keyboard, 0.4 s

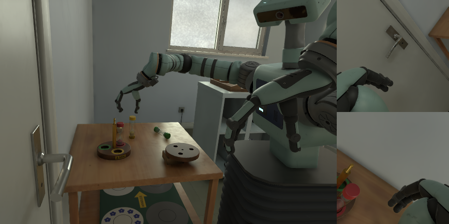R -130 252 836, -1 100 0, -100 -1 7, 45, tips 13 10 105, 18 68 105, 4 68 105. L 145 130 307, 0 100 0, 100 0 9, 81, tips 13 10 103, 18 -89 104, 3 -90 105. Base. Camera 384, 2 29 96, 100 -8 0

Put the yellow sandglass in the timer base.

R> d9 f14 w34 q7
